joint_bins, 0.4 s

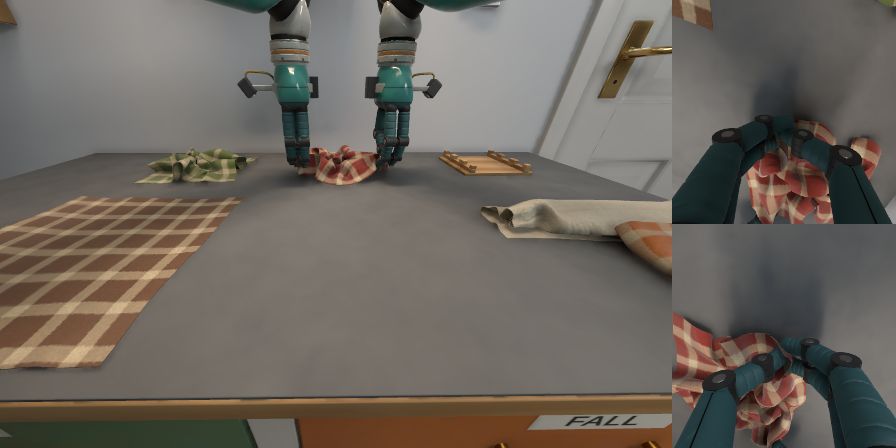R joints 105 32 -70 50 85 -89 -152, 647 -94 216, -1 1 -100, -98 -19 1, 0, tips 0 -5 142, 12 5 144, -12 7 145. L joints 107 31 -74 51 -92 87 54, 640 72 216, 0 0 -100, 98 18 0, 0, tips 0 3 142, 12 1 142, -12 -7 145. Torso joints 405. Base. Head 0 30. Camera 189 0 336, 87 0 -50, 0 -100 0

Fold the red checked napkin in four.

133 155 132 178 136 115 168 0 128 128 128 128 128 128 128 128 128 135 150 133 169 135 142 137 0 128 128 128 128 128 128 128 128 128 128 128 128 128 128 128
